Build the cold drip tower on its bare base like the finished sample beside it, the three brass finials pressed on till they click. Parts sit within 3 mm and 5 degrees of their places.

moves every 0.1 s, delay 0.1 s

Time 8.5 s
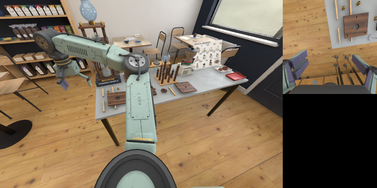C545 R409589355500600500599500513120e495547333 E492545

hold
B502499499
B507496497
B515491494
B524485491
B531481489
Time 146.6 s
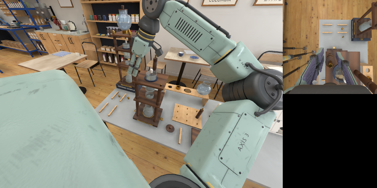C542 R493553356468594513538500593036e573539296 E548542

R534482488500502500500
R539484488500504500500e517499478
R546495493500510500500e522502472
R551508498499515500500e524507469
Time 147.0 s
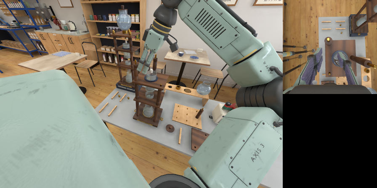C542 R509547352469594516544499590045e580539287 E548542

R552518501499519500500e524511469
R552522502499520500500e524514468
R551524502500519499500e522514469
R551525502500519499500e518512470
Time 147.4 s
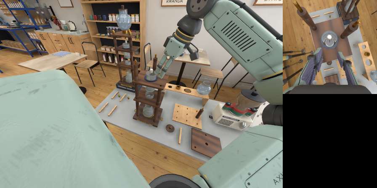C542 R530555353474594523567500574045e590544274 E548542

R551525501500519499500
R550526501500519500500
R547529501500518500500
R545535501500517500500e512517474
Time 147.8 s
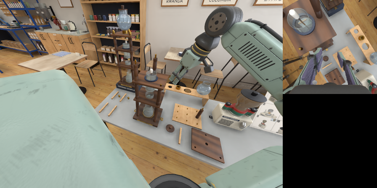C542 R551566353481594529584500554045e596551263 E548542

R542536502500515499500e510516477
R541537501500515499500e508515479
R542537501500516500500
R543538501500517500500
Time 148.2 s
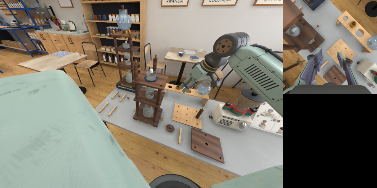C542 R566580354487594532593500537045e599556256 E548542

R543538501500516500500
R541537501500515499500e504515486
R541536501500515499500e503512487
R542537500500516499500
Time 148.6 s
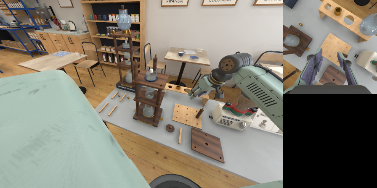C542 R583595354495594534599500516045e602564249 E548542

R542538501500516500500
R540536501500515500500
R534529501500513500500
R525521500500510499500e501507497
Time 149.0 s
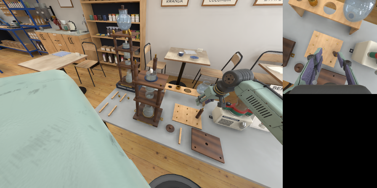C542 R601612354502594534600501492045e603572245 E548542

R513511500500505499500e500500498
Re500499499
hold
hold
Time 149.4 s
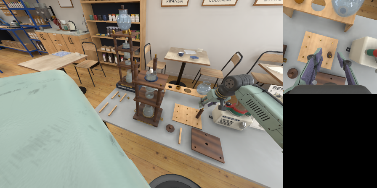C542 R605614354504594534599500487045e603573245 E548542

hold
R499510501500500500490
R499520502
R499528501
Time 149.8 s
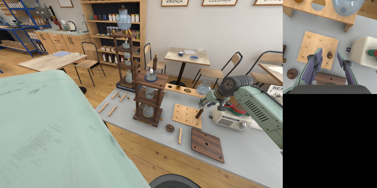C542 R605618355505594534599500487040e603575245 E548542

R500530501
R500531500e500515498
R500529500e499512498
R500522499e500508497
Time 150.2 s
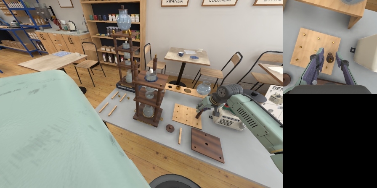C542 R604629355505594534599500487035e603580244 E548542

R500515499500500500478
R500507500
R500502501
R500501500
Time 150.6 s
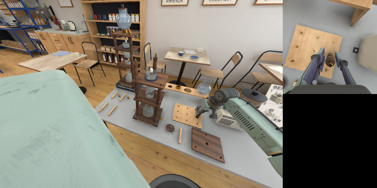C542 R604634355504594534599500487024e603582244 E548542

hold
hold
R500494500
R499486500
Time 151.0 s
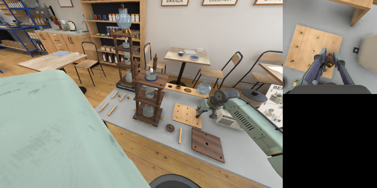C542 R604633355504594534599500487020e603582244 E548542

R492474500500499499500
R482466499499497499500
R471460498499495499500e500476504
R465459498498493499500e499473505
